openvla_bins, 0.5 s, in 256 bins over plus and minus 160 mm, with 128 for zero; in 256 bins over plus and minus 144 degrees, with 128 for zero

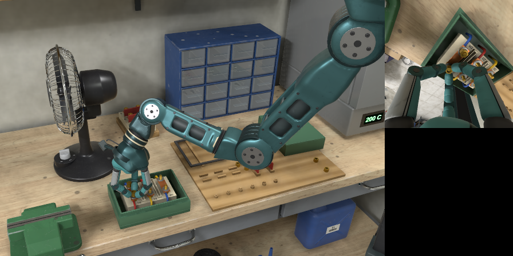R -159 171 1151, -2 85 53, 86 -26 43, 13, tips 0 -15 150, 13 8 151, -12 7 151. Base. Camera 833, 2 -85 -53

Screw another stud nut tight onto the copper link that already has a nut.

127 128 127 129 89 104 0 128 135 125 117 122 121 140 122 121 128 128 128
